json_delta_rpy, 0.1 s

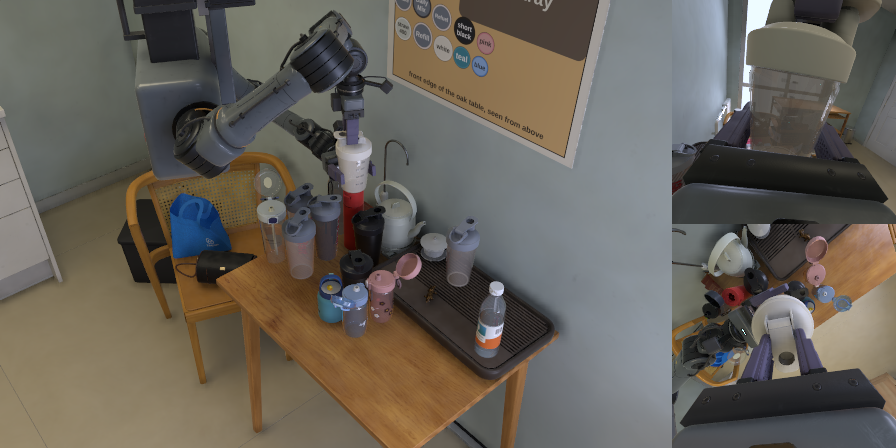R 394 -74 514, 0 -1 -100, -1 -100 1, 33. L 406 -91 408, 22 -96 17, -97 -22 0, 77. Base. Camera 87 -1533 1410, 14 77 -62, 98 -19 -2

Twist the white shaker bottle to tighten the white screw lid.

{"right": {"position": {"x": 0.2, "y": 1.8, "z": -0.3}, "rotation": {"roll": 0.1, "pitch": 0.0, "yaw": -10.7}, "grip": 0.00}, "left": {"position": {"x": 1.0, "y": 0.4, "z": 0.8}, "rotation": {"roll": 0.1, "pitch": 0.0, "yaw": 2.0}, "grip": 0.72}}
